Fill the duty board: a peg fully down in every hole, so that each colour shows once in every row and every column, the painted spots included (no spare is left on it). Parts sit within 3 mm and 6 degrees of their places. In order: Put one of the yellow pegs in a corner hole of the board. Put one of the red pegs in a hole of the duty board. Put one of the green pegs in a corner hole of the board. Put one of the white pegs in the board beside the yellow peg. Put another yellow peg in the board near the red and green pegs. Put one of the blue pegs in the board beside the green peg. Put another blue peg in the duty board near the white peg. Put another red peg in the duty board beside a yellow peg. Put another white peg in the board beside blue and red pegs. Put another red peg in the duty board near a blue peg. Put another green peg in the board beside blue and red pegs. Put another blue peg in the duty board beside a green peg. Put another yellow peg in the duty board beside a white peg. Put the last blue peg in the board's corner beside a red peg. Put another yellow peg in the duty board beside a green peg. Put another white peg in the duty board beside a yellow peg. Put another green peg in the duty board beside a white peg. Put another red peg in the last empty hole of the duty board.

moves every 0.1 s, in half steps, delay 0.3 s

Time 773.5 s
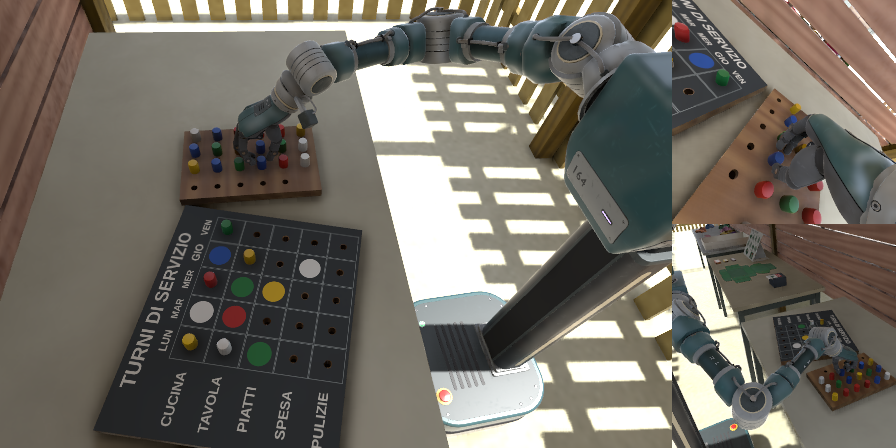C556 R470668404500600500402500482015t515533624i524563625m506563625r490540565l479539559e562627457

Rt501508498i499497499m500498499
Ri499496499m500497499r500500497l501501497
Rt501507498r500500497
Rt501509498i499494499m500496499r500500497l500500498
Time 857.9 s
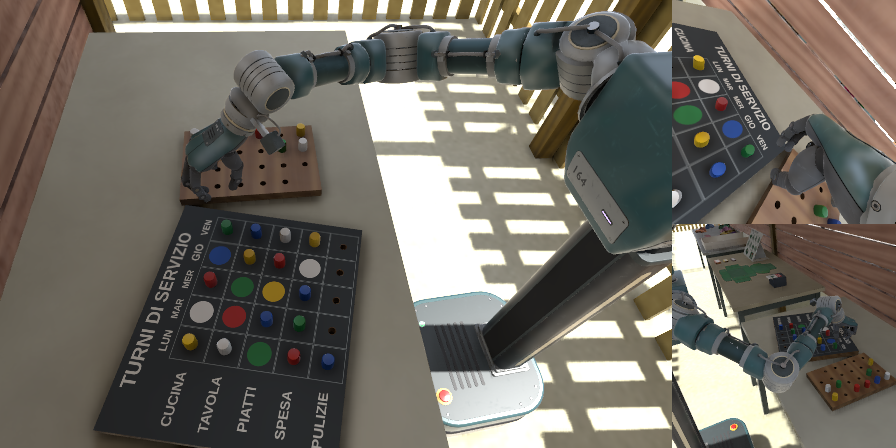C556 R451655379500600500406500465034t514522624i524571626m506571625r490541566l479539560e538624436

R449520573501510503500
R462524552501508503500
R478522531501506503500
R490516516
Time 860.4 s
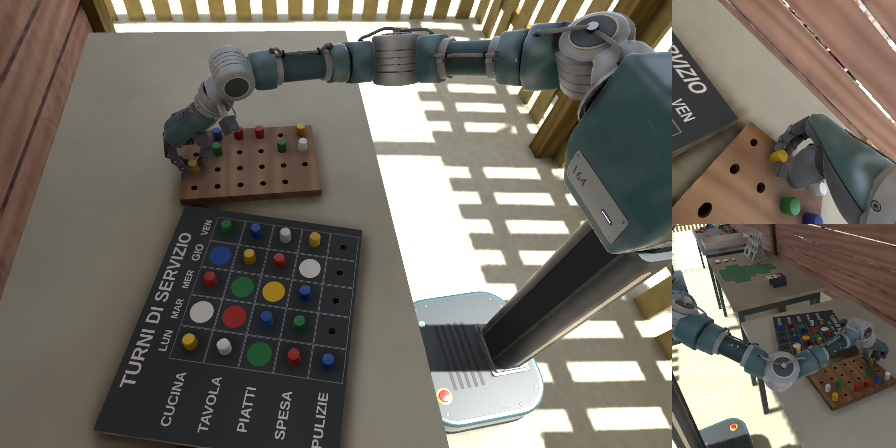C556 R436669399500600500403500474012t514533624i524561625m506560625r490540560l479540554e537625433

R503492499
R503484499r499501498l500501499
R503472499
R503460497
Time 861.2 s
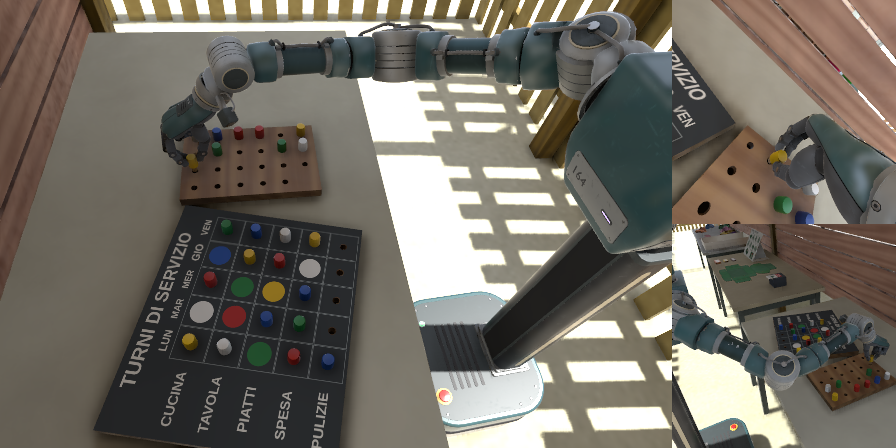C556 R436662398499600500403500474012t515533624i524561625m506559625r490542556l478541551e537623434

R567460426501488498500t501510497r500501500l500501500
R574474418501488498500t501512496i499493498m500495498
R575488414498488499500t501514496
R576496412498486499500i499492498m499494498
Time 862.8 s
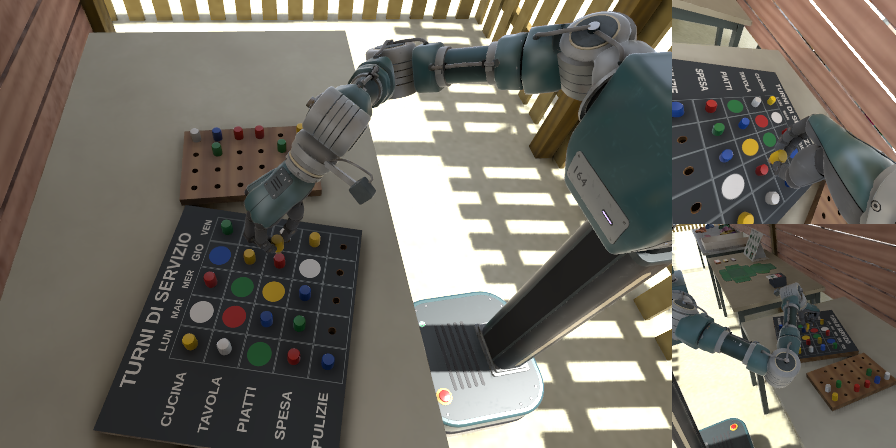C556 R489649338500600500416500446012t515533624i524561625m506559625r490543556l478542551e534629425

R570526423500488500500
R559536436500490500500
R542546453500492500500
R527550471
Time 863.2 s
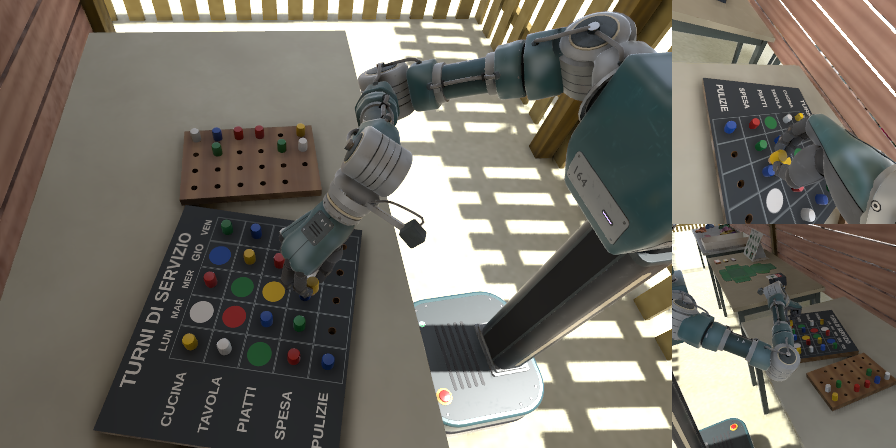C556 R503652321500600500421500438012t515533624i524561625m506559625r490543556l478542551e533633413

R514542486
R506526496
R503512499
hold
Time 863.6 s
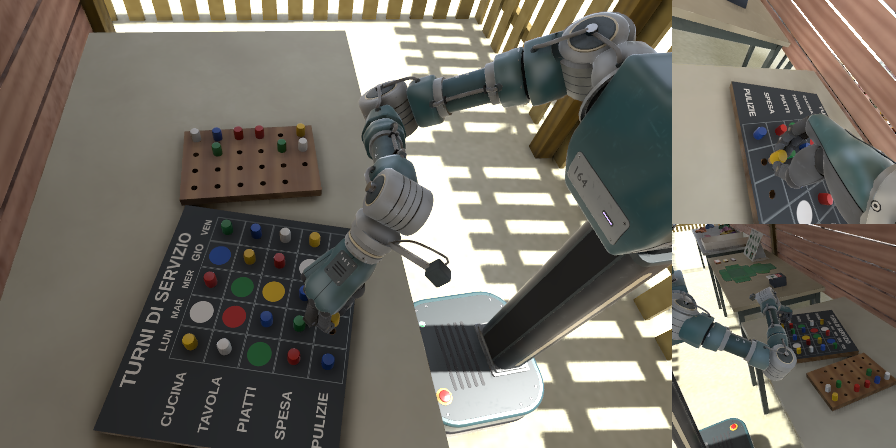C556 R509661314500600500424500436012t515533624i524561625m506559625r490543556l478542551e535639409

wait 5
R501502498
R501504498
R503508499
R503510499
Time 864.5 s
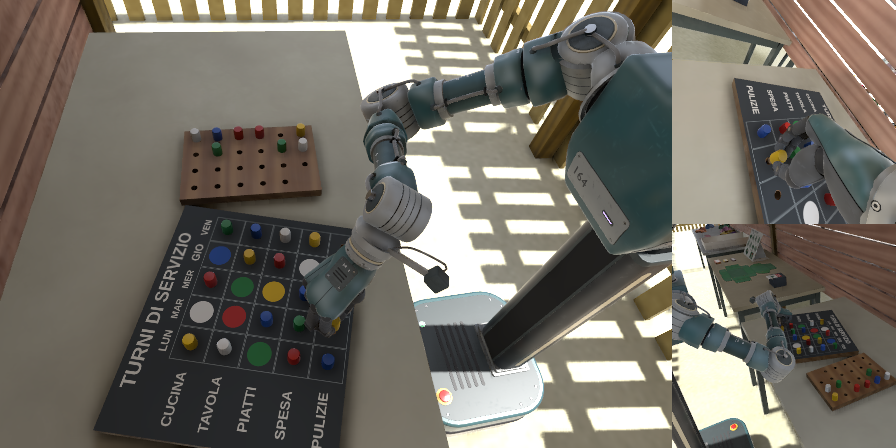C556 R509663314500600500423500436012t515533624i524561625m506559625r490543556l478542551e535639409

R503512499
R503512499
R503512499
R503512499
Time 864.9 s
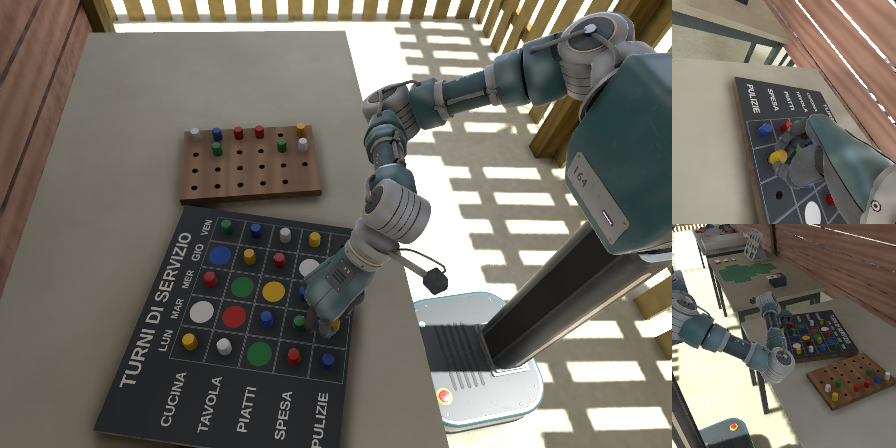C556 R509665314500600500423500436012t515533624i524561625m506559625r490543556l478542551e536640409

R503512499
R503510499
R503508499
hold
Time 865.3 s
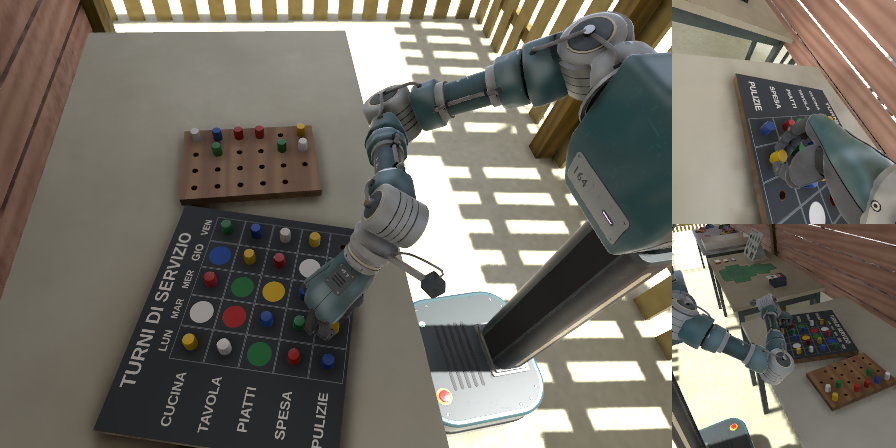C556 R509667314500600500423500436012t515533624i524561625m506559625r490543556l478542551e537641410

hold
hold
Rt500508498i499495499m500497499
R501500498t500501500i500499500m500499500
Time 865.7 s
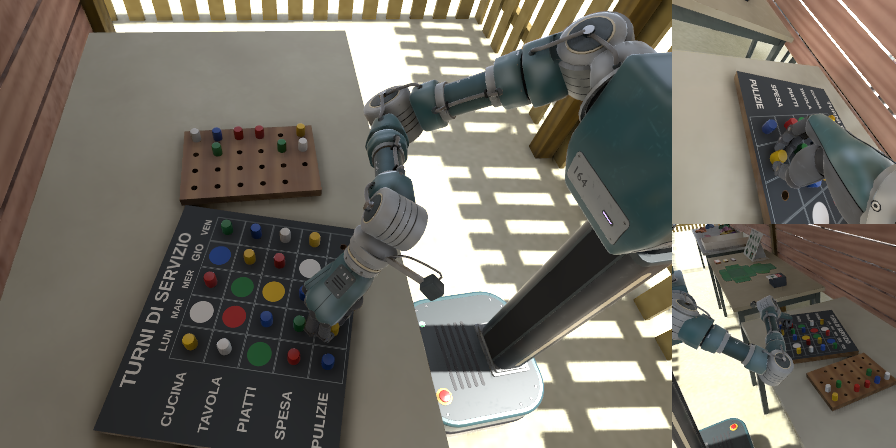C556 R509669314500600500423500436012t515533624i524561625m506559625r490543556l478542551e537642410

Rt500499500i500501500m500501500
Rt500499500i500502500m500502500
R503496499t500498500i500502500m500502500
R502488501t500498500i500503500m500503500
R502466501t500493500i500507500m500508500r500499502l500499502e485480501
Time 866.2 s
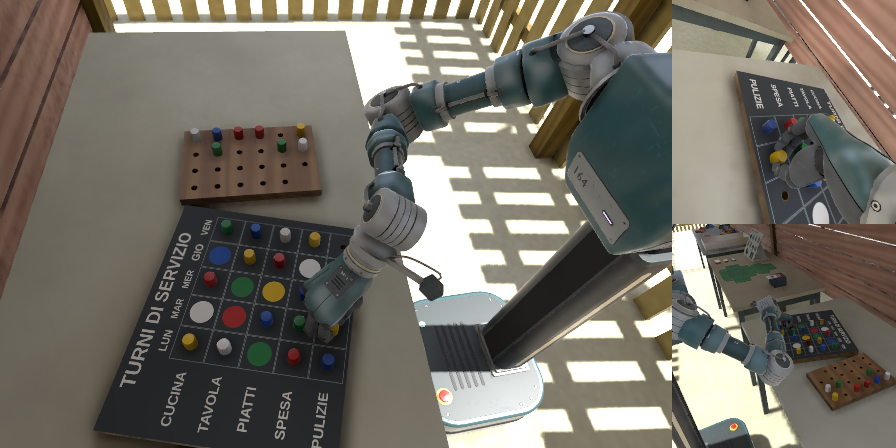C556 R509669314500600500423500436015t515531624i524562626m506561625r490543556l478542551e537642410

R500448506t500492500i499507500m500509500r500497504l500499503
R496438528500504500500r500498506l501498505
R491446554500508500500r500499504
R488460583500514500500i500501500l500500503
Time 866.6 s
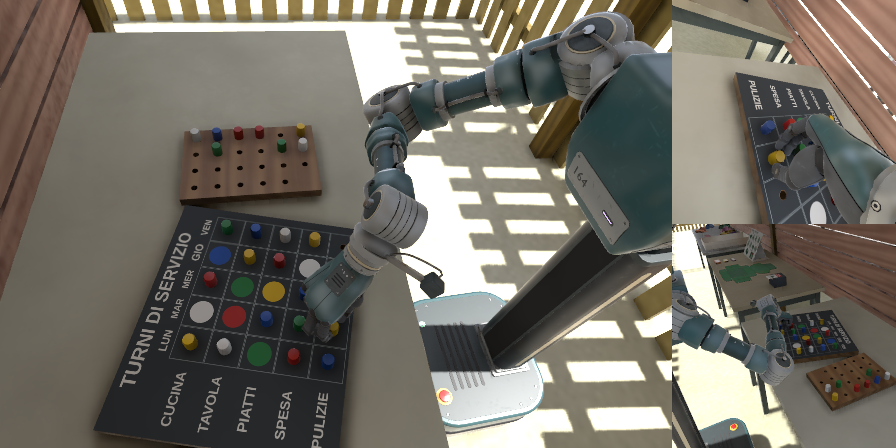C556 R509663314500600500423500436028t515525624i524569626m506569625r490541558l478541553e535639410

R483476600500516500500r500500502l500500502
R482488610503516499500r500500502
R482496610503516499500r500500502
R483500608500518500500r500500502l501500501
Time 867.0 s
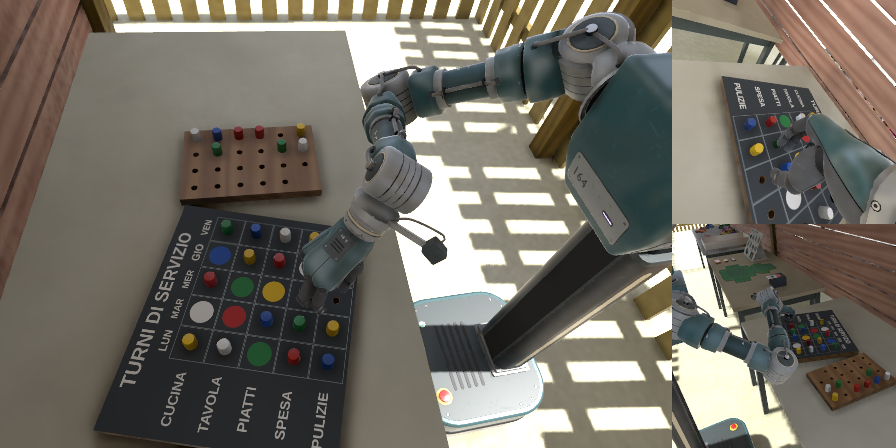C556 R507655327499600500419499441034t515522624i524571626m506571625r490540562l478540557e537635422

R483502608500518500500r500500502
R482500610500518500500l500499501e556460592
R482498610502516501500l500499501e558452588
R482500610500518500500e562448582
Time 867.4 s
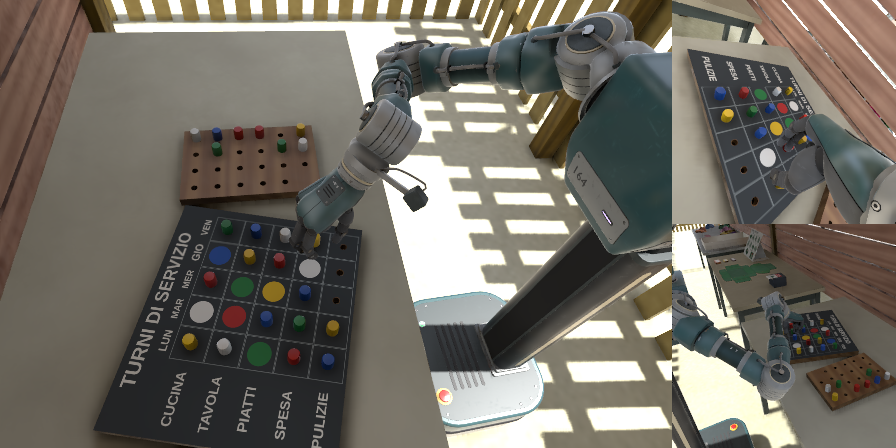C556 R503654350500600500413499451034t515522624i524571626m506571625r490540565l479540559e546630441

R482500610500518500500
R482500610500518500500
R482500610503516499500
R482504610501516498500
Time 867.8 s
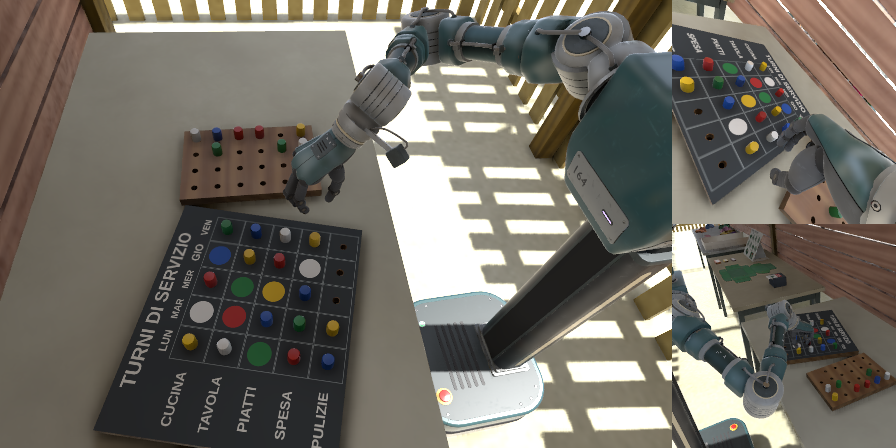C556 R499654375500600500407499464034t515522624i524571626m506571625r490540566l478539560e558620458

R482508610500518500500
R483512608500518500500
R484514605502516501500
R486520586502514501500
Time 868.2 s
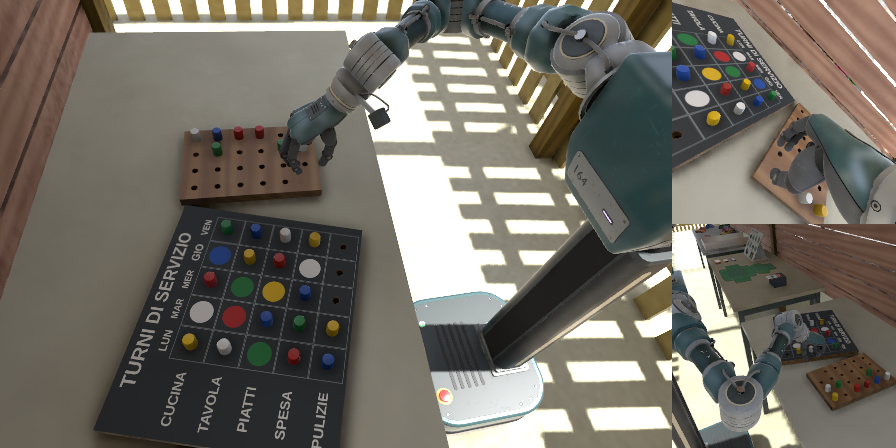C556 R495655395500600500404500473034t515522624i524571626m506571625r490540566l478539560e571607469

R491526567500510500500
R495524538500506500500
R499518521
R501510504502502501500
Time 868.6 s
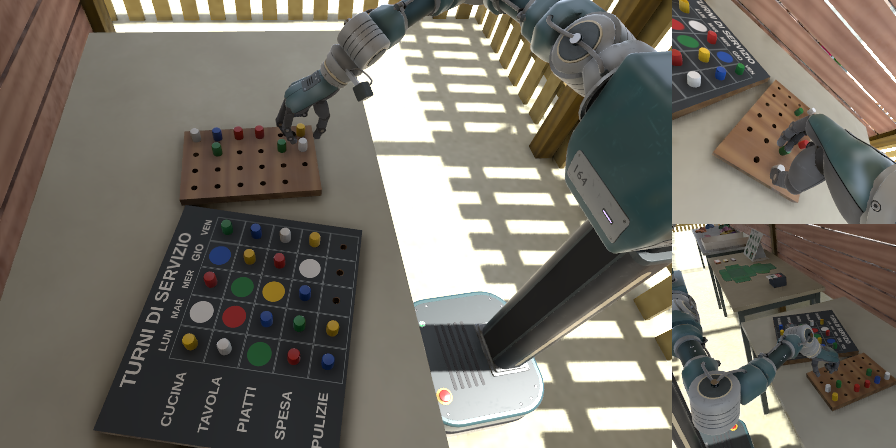C556 R492658415500600500401500484034t515522624i524571626m506571625r490540566l478539560e579598473

R502504501
hold
hold
R503512499t500506500i500494500m500495500
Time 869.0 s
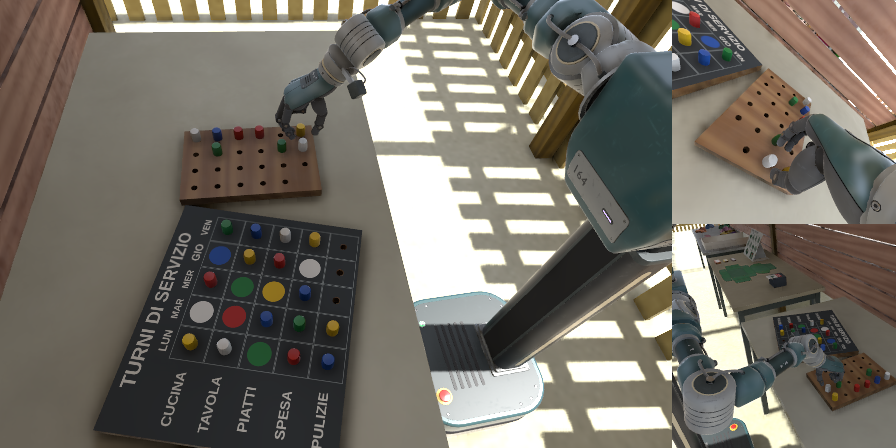C556 R491662419500600501401500486034t515522624i524571626m506571625r490540566l478539560e580597473

R503526499t500511500i500488500m500489500
R503534499t500503500i500498500m500499500
R503530499t501508498i499496499m500496499r500500498l501500498
R503520499t500503500i500496500m500496500r500501500l501500500
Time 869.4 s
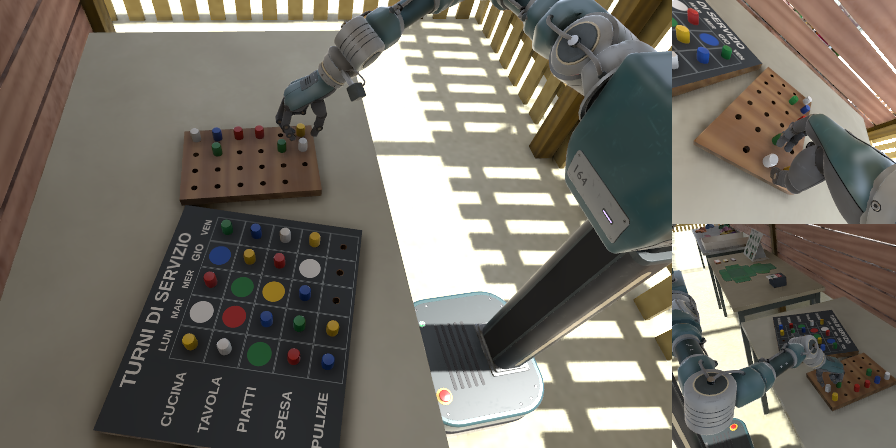C556 R491665420500600501401500486019t515529624i524563626m506564625r490540566l478539560e579598473

R503510497i500495500m500496500r500500501
Rt500497501i500499500r500500501l500500501
R503502499t501505498i499498498m500499499r500500499
Rt502511496i499496498m500497498r500500497l500500497
